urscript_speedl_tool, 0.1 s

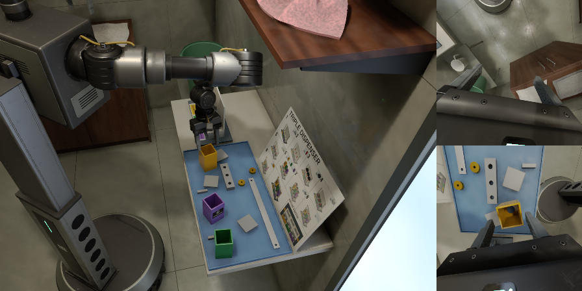R -29 967 941, 8 98 -16, -89 0 -45, 66. L -591 680 1482, 0 100 0, -88 0 47, 110. Camera 1941, 1 72 69, 100 -1 0

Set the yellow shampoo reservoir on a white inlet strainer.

speedl(in_tool([-0.001, 0.004, 0.024, 0.00, 0.00, 0.00]), a=5) # right
rq_move(101) # right
speedl(in_tool([-0.001, -0.001, 0.000, 0.00, 0.00, 0.00]), a=5) # left
rq_move(0) # left
